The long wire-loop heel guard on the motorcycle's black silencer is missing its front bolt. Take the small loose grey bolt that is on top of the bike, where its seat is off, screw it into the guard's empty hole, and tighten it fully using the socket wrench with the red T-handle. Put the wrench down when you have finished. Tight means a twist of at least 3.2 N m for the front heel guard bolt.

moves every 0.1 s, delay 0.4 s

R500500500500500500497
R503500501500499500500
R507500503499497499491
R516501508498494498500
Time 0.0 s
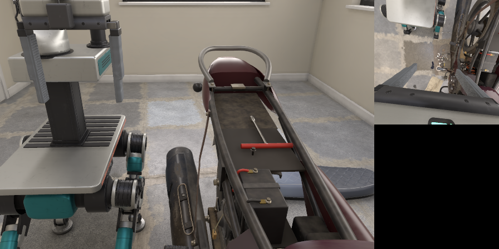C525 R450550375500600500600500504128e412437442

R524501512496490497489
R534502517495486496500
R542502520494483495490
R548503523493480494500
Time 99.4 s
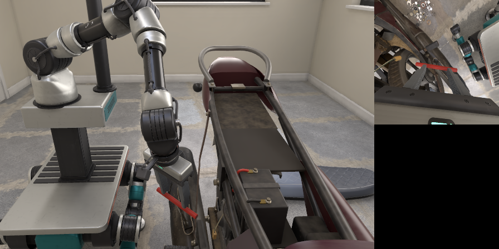C525 R490639413510595529417492555068e464517460

R501499500492429479500
R500500500492429479500
R500500500493429479500e489492487
R500500500493429479500
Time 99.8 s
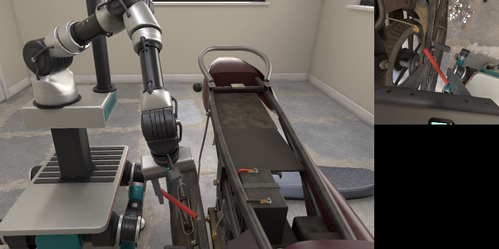C525 R490639413510595529405517475068e461513455

R500500500493429479500
R500500500493429479500
R500500500493429479500
R500500500493429479500
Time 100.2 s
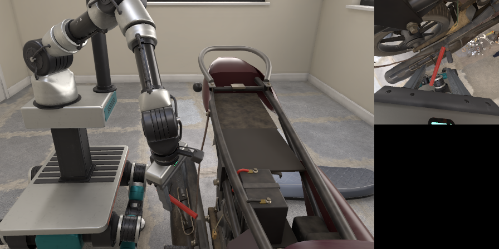C525 R490639413509596528460529413068e456510450

R500499499493429479500
R500499499493429479500
R500500500493429479500
R500500500493433480500
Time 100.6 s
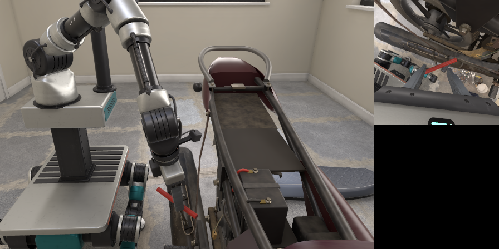C525 R490639413509596528544521413068e452507445

R500500500495452486500
R500500500497474492500
hold
hold
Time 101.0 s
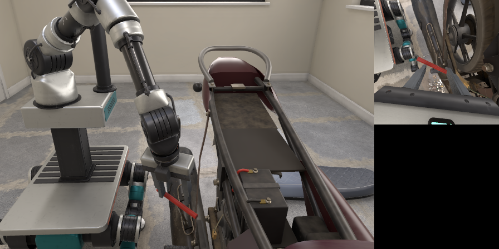C525 R490639413509596528597498475068e446505439

hold
hold
R501511503
R502522505
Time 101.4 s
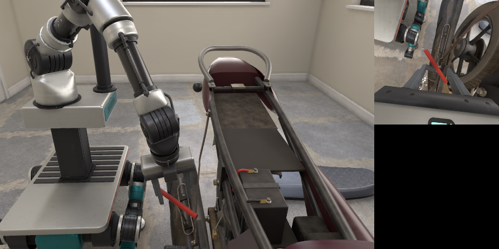C525 R490639413510596528597485518068e443505435

R502526507
R502522505500500500460
R501512503500500500460
R501506501500500500460
R500501500500500500460
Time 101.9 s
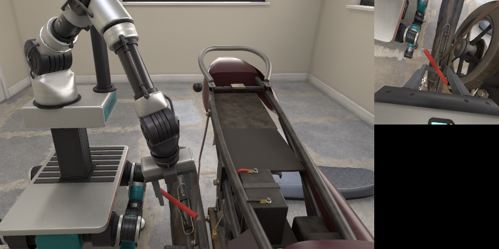C525 R491641414510596528597485518068e444506435

hold
hold
R500500501500504501500
R502498506502523507500
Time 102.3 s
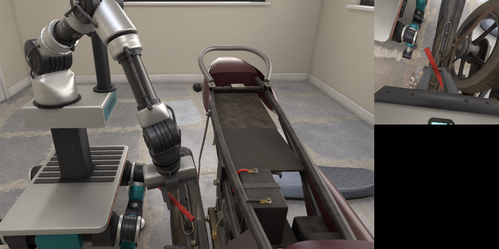C525 R491647415510595528597485518022e445510433

R504496511504545514500
R507494515506562518500
R507494517507569519500
R507495517508572520500
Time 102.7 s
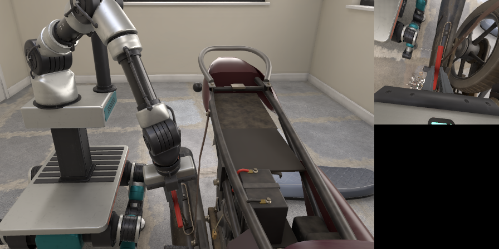C525 R491647415510595528597485517014e445510433

R506495517508572520500
R505497513509572520500
R503499508508571520500
R502500503508571520500
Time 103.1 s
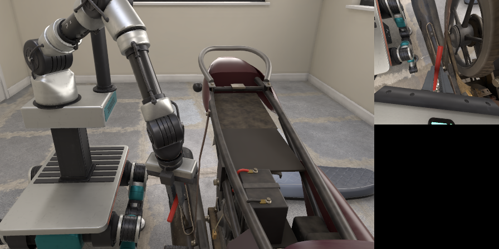C525 R492645419509596527591503458014e451508442

R501501501507571520500
R501501500507571520500
R501501500507571520500
R501501500507571520500
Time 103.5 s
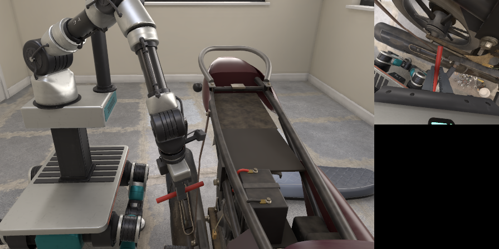C525 R494644423509596528526525407014e456509451

R501502500506571521500
R500502499506571521500
R500502499506570521500e512512518
R500502499507570521500
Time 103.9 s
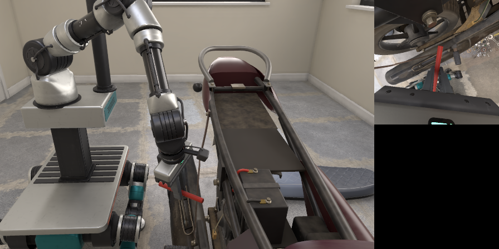C525 R494644424509595529444529422014e460512456

R500502500507571521500
R500502500507571521500
R500502499506571522500
R499503496507571522500
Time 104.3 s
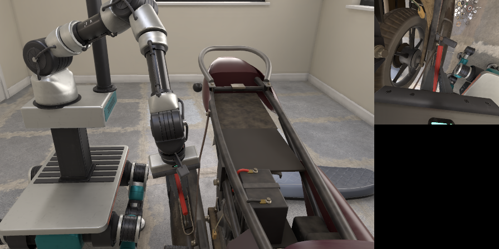C525 R494644424510595529401513492014e464515462

R497504493507571522500e509517510
R495505490507571522500
R495506489507570522500
R495506488507570522500
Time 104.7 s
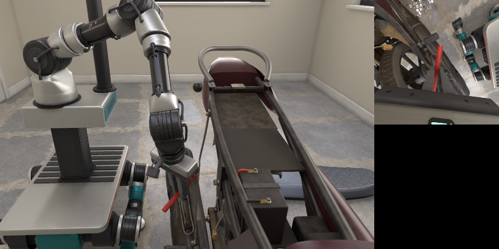C525 R494644424511595529428487568014e467518466

R495506488506568520500
R496505492505553516500
R498503495503536510540
R500502497501518505540
